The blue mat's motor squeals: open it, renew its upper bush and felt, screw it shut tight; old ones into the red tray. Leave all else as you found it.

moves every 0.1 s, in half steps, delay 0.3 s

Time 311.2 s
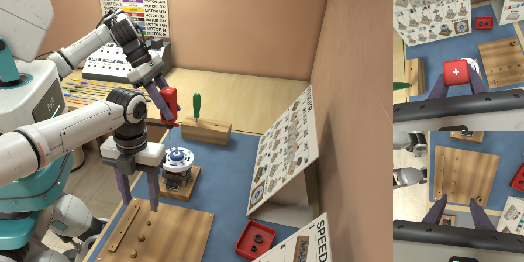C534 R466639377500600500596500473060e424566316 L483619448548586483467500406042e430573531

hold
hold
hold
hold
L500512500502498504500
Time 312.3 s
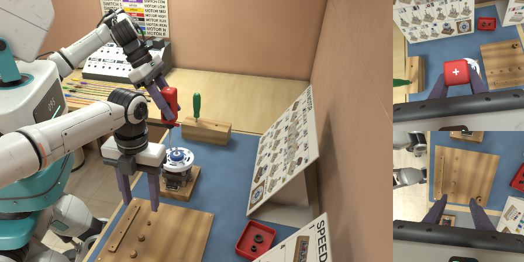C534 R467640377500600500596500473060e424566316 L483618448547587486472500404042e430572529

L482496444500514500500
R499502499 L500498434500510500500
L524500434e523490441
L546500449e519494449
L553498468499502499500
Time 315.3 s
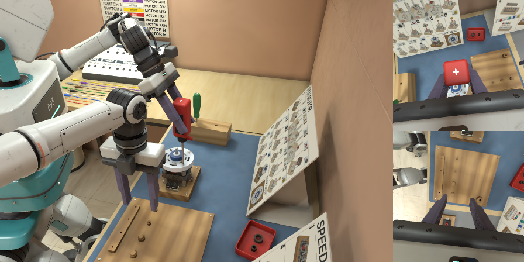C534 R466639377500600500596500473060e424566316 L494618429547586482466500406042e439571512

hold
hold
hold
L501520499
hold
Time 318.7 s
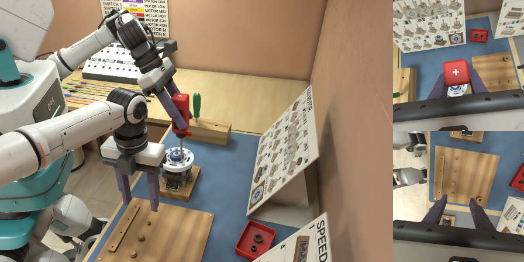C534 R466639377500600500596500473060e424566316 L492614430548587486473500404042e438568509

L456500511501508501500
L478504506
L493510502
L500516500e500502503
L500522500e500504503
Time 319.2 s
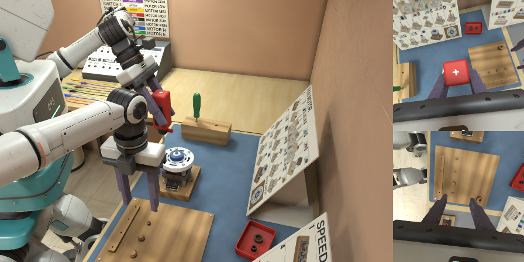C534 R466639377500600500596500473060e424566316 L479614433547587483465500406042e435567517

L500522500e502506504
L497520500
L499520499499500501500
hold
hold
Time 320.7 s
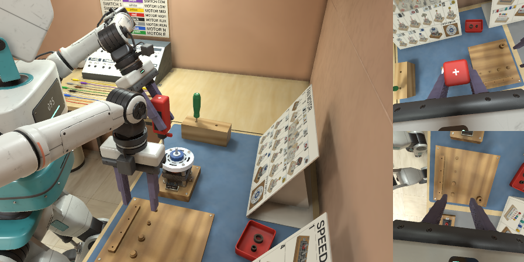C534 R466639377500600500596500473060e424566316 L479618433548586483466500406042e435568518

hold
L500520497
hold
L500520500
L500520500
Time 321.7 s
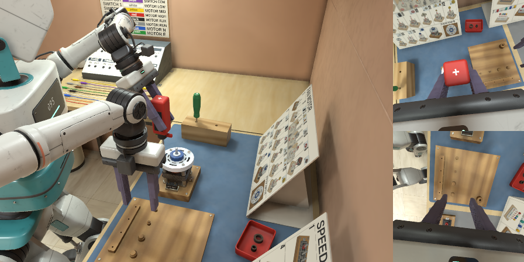C534 R466639377500600500596500473060e424566316 L479618433548586483466500406042e435569519

L500520500
hold
hold
hold
hold
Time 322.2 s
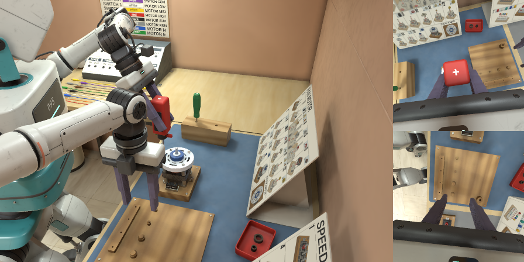C534 R466639377500600500596500473060e424566316 L479619433548586483466500406042e435569519

hold
hold
L499518499
hold
hold
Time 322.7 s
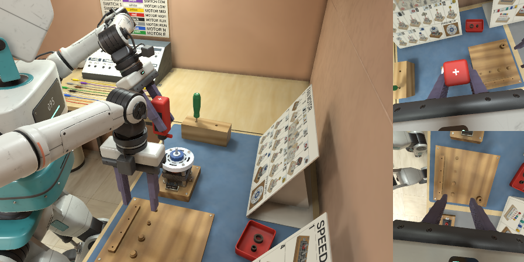C534 R466639377500600500596500473060e424566316 L479619433548586483467500406042e435569518

hold
hold
hold
hold
hold
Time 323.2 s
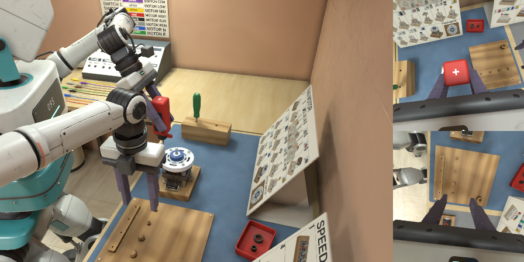C534 R466639377500600500596500473060e424566316 L479619433548586484468500405042e435568518

L500512500500498503500
L500504500500492503500
L500488500500490503500
L499472501500492503500
L499468507500498500500
L500480517499504499500
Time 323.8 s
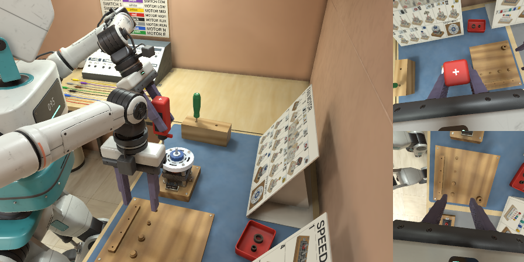C534 R466640377500600500596500473060e424566316 L479619433548586486471500404042e435568517

L505490538499510499500
L514498555500512500500
L535500553501508501500
L555500541501504501500e495516523
L564500517e504506498
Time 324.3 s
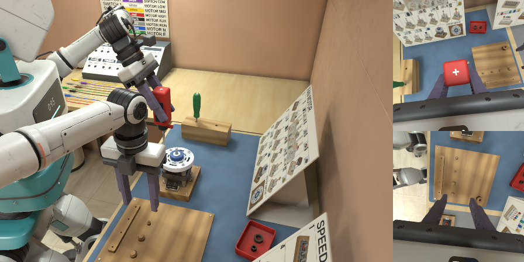C534 R466639377500600500596500473060e424566316 L480614440548586484468499405042e433568521

L562498499
L549498486
L531500482
L514502488
L503508497
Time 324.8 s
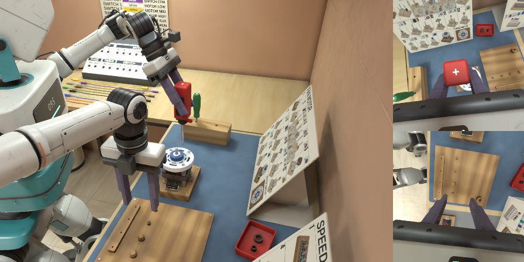C534 R466639377500600500596500473060e424566316 L495614446546587483466500406042e433572525

L500516500
L500520500
L500520500
L497518500
L497520500
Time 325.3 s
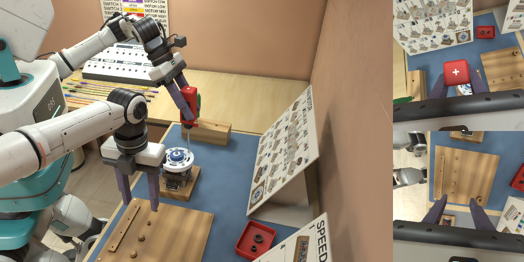C534 R466639377500600500596500473060e424566316 L498617444546587483466500406042e436573522

hold
hold
hold
hold
hold
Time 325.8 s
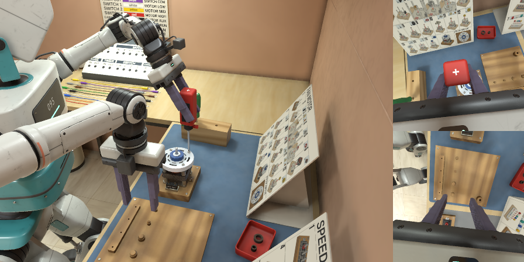C534 R466639377500600500596500473060e424566316 L498618444548586483466500406042e436574523

hold
L500520500
hold
hold
L499520499
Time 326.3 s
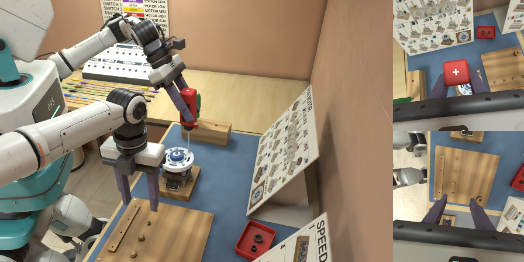C534 R466639377500600500596500473060e424566316 L498618444548586483466500406042e436574523

hold
hold
L500520500
hold
L500520500
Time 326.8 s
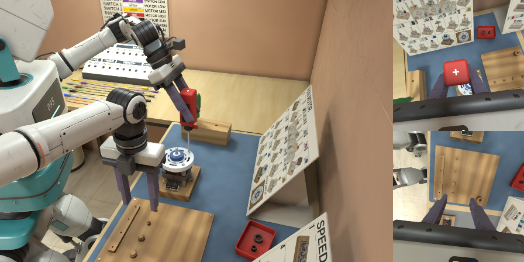C534 R466639377500600500596500473060e424566316 L498618444548586483466500406042e436574523

hold
hold
L499520499
hold
L500520500
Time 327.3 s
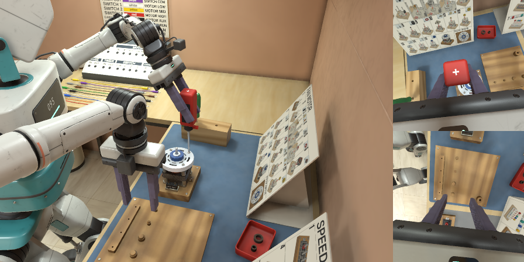C534 R466639377500600500596500473060e424566316 L498618444548586483466500406042e436574523

L500520500
hold
hold
L500520500
hold
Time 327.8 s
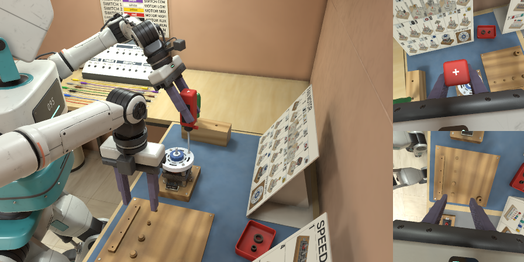C534 R466639377500600500596500473060e424566316 L498618444548586483466500406042e436574523

hold
hold
hold
L499518499
hold
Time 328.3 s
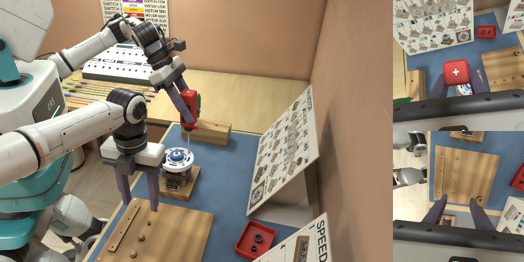C534 R466639377500600500596500473060e424566316 L498619444548586483466500406042e436575523

hold
hold
hold
hold
hold
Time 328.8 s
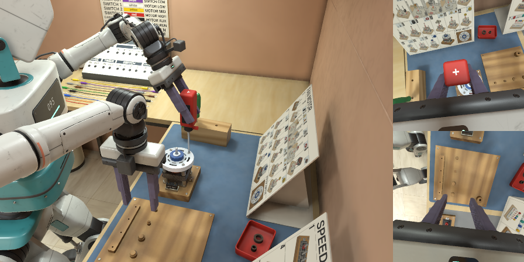C534 R466639377500600500596500473060e424566316 L498619444548586484467500406042e436574522

hold
hold
hold
hold
L500512500500500503500
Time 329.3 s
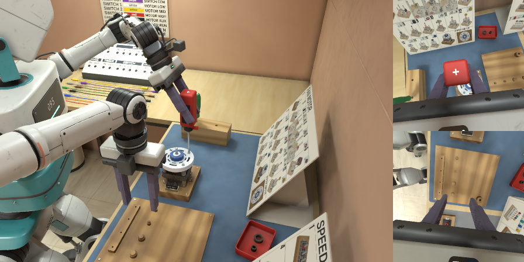C534 R466639377500600500596500473060e424566316 L498619444548586484468500405042e436574522

L499506501500494503500
L499492501500490503500
L499476501500490503500
L497462500
L500462503500496500500
L513480527499482499500e492484500
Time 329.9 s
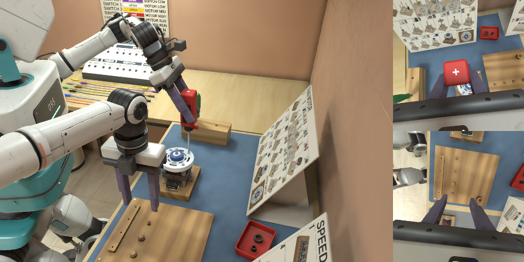C534 R467640377500600500596500473060e424566316 L498618444548587487473500404042e436574521

L524498556499464499500e490488507
L535508588500442500500e493492507
L544514611500426500500e497494500
L548516621501420499500e501498493
L547514622501418499500e507500484
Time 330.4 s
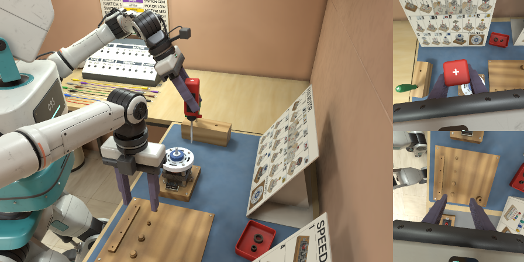C534 R466639377500600500596500473060e424566316 L502613453550587496494499400042e434570521

L544514619501418499500e515506476
L541514616500420500500e521512470
L538516611500424500500e523516461
L535518602501430499500e529522453
L524522576503448500500e524524457
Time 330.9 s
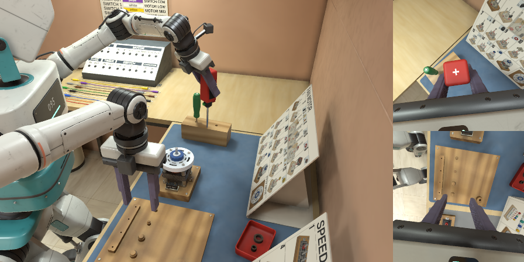C534 R466639377500600500596500473060e424566316 L514617486537587532566500425042e436570518

L514526544503468500500
L506518520503486497500
L502506504501496499500
hold
hold
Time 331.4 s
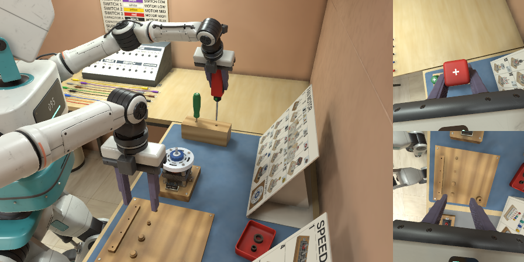C534 R467639377500600500596500473060e424566316 L521624507517587547594500466042e442576507

hold
hold
L500502500
L500508500
L499512499
L499516499
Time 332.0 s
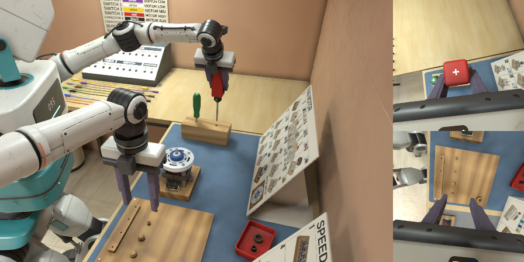C534 R466639377500600500596500473060e424566316 L521624508517587547594500467042e443576507

L499522501
L499528501
L500540500
L500550500
L499554499
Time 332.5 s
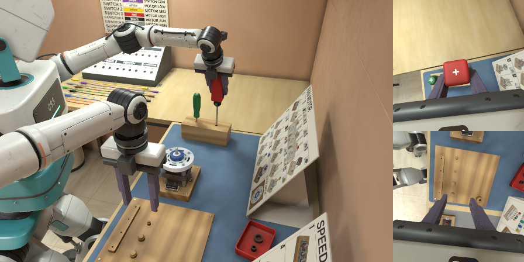C534 R466639377500600500596500473060e424566316 L521630508517587547594500467042e443578509

L499550499
L499532499
L500516500
L500506500
hold
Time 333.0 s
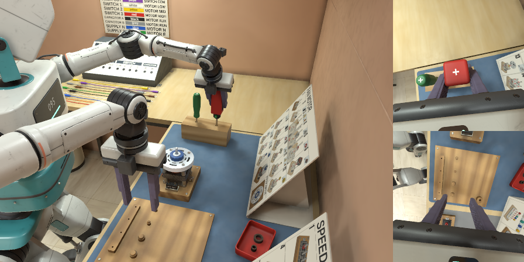C534 R467639377500600500596500473060e424566316 L521643508517586547594500467042e444585512

hold
hold
L499500499500500500533
Le499492499
hold
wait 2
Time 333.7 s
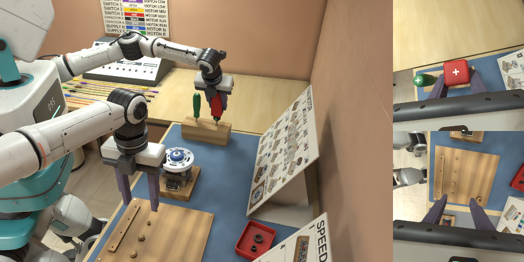C534 R466639377500600500596500473060e424566316 L521645508517587547594500467042e444586512

L500500500
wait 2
L497484492
L494466480
L489444468
L485428461
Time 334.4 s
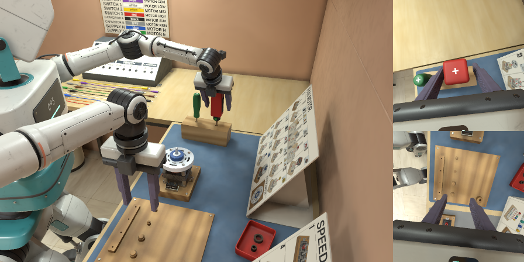C534 R466640377500600500596500473060e424566316 L521645508517587547594500467075e444585512

L485422458
L485424458
L488440466
L491458478e494476478
L496480490
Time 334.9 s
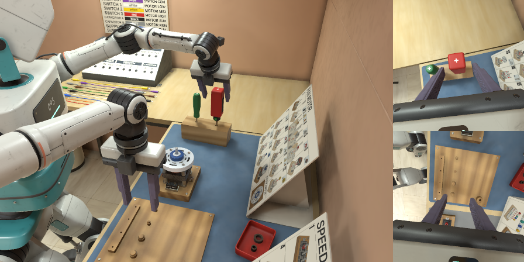C534 R466639377500600500596500473060e424566316 L518629499517587547594500467075e443578507

hold
hold
hold
hold
hold
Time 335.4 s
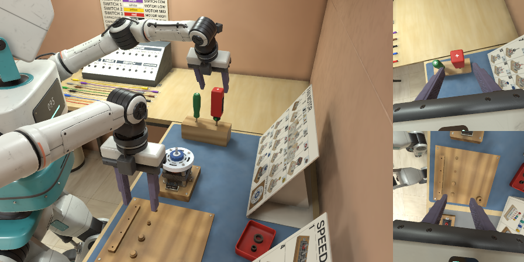C534 R466639377500600500596500473060e424566316 L516619493517587547594500467075e442573502

hold
hold
hold
hold
hold
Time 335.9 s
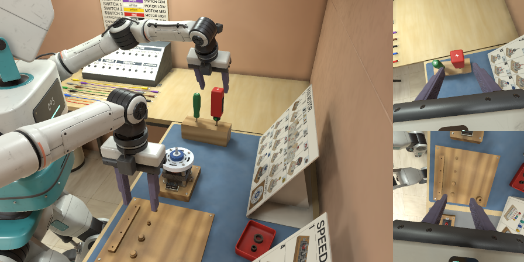C534 R466639377500600500596500473060e424566316 L516619493517587547594500467075e442573502

hold
hold
hold
hold
hold
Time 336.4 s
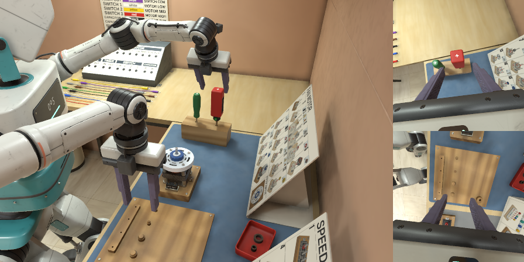C534 R466639377500600500596500473060e424566316 L516619493517587547594500467075e442573502

done
